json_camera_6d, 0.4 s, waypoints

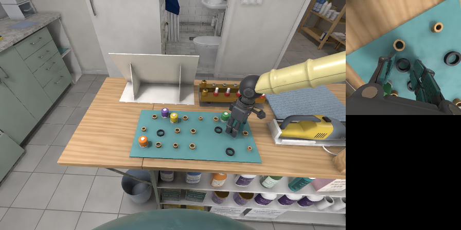R 283 62 765, 0 70 71, -72 49 -49, 47. Base. Camera 622, 0 -70 -72
{"arm": {"position": [0.283, 0.062, 0.765], "rotation": [0.694, 0.516, -0.502, -0.720, 0.494, -0.487], "gripper": 0.047}, "base": [0.000, 0.000, 0.000]}

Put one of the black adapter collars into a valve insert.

{"arm": {"position": [0.283, 0.063, 0.767], "rotation": [0.693, 0.517, -0.502, -0.721, 0.493, -0.487], "gripper": 0.023}, "base": [0.000, 0.000, 0.000]}
